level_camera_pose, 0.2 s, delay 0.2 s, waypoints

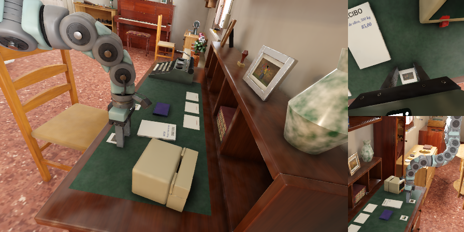R -118 423 454, 0 100 0, -12 0 -99, 49. Camera 435, 9 55 83, 99 -15 0
R470606363500600500488500401049

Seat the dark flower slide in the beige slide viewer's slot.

R472599362509600499486500401047
